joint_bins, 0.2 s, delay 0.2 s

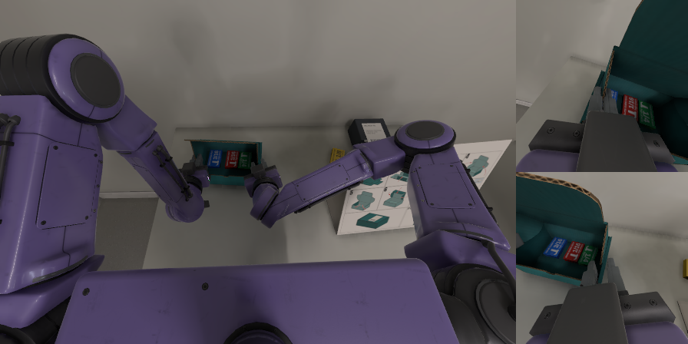R joints 82 25 66 130 -131 -114 133, 436 -18 133, 84 8 -53, 23 -95 23, 22. L joints 122 -5 12 133 -14 96 -30, 481 188 111, 93 5 -37, 8 -99 7, 6. Torso joints 778. Base. Head -2 61. Camera 115 -2 676, 48 -2 -88, -4 -100 0

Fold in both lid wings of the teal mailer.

157 149 141 121 180 174 32 134 128 128 127 128 127 128 129 0 128 128 128 128 128 128
